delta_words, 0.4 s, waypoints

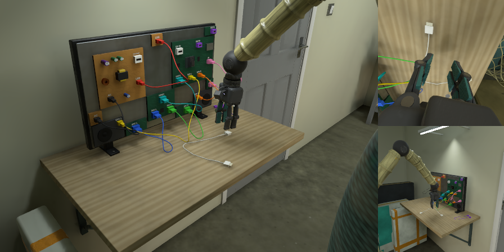R 148 490 1014, -7 100 0, 47 3 -88, 47. Camera 589, 1 45 89, 100 -1 0

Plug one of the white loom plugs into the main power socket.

R right 5 down 36 away 64 tipaway 3 ccw 8 tipright 7
